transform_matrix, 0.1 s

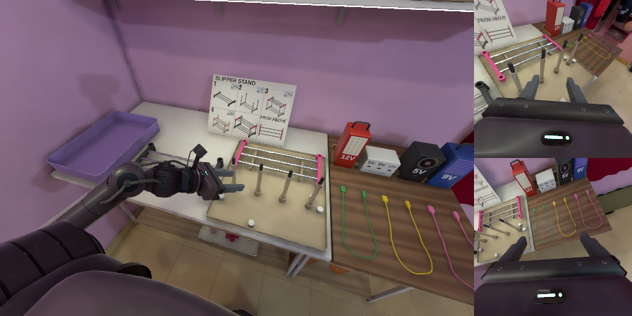R 411 -346 344, 67 11 -73, 0 -99 -15, 110. L 445 202 200, 68 -54 -49, -58 -81 9, 56. Base. Head 26 45. Camera 125 35 664, 63 31 -71, 44 -90 0
right matrix: 0.741 -0.001 0.671 0.411 -0.102 -0.989 0.111 -0.346 0.664 -0.151 -0.733 0.344; gripper: 0.110
left matrix: 0.441 -0.580 0.684 0.445 -0.222 -0.810 -0.543 0.202 0.869 0.088 -0.486 0.200; gripper: 0.056
base: 0.000 0.000 0.000
head: 0.459 0.792

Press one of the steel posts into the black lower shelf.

right matrix: 0.741 -0.001 0.671 0.411 -0.102 -0.989 0.111 -0.346 0.663 -0.150 -0.733 0.344
left matrix: 0.530 -0.464 0.710 0.465 -0.220 -0.884 -0.413 0.224 0.819 0.063 -0.570 0.184
